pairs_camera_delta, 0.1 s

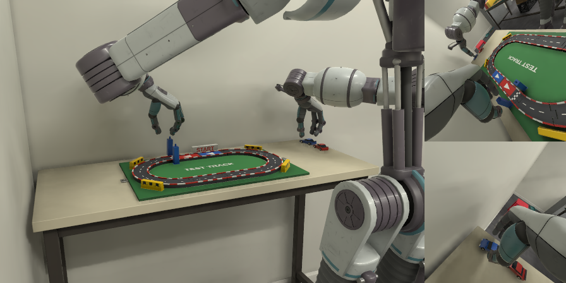R 404 -41 1647, -2 94 33, 85 -15 51, 45, tips 21 26 153, 30 91 155, 6 91 155. L -169 -43 1415, -6 90 43, -99 0 -15, 29, tips 21 -33 153, 30 -83 154, 5 -83 154. Base. Camera 418, -1 -97 -25

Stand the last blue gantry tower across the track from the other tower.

R: position x=+0 y=+0 z=+0 grip=+1 thumb thumb_x=+0 thumb_y=+0 thumb_z=+0 index index_x=+0 index_y=-1 index_z=+0 | L: position x=-6 y=-2 z=+0 rotation rx=-6.2 ry=-7.3 rz=-5.6 grip=-1 thumb thumb_x=+0 thumb_y=+0 thumb_z=+0 index index_x=+0 index_y=+0 index_z=+0 middle middle_x=+0 middle_y=+0 middle_z=+0 | base forward=+0 left=+0 turn_left=+0.0
